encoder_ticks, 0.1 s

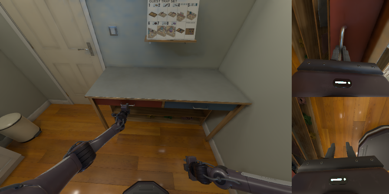R joints 21 71 -86 114 -3 -43 0, 301 -269 606, 37 0 -93, -93 -1 -37, 35. L joints 37 11 -55 35 23 0 -40, 753 175 694, 96 -6 -26, 26 -1 97, 10. Torso joints 659. Base. Head 0 43. Camera 130 -1 1376, 73 0 -68, 0 -100 0
2282,2856,1064,3350,2014,1556,2052,35,2464,2172,1422,2447,2307,2045,1588,10,659,0,0,2048,2049,2537

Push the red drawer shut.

2284,2855,1066,3349,2009,1556,2055,35,2479,2156,1424,2412,2302,2057,1590,0,659,0,0,2048,2048,2537
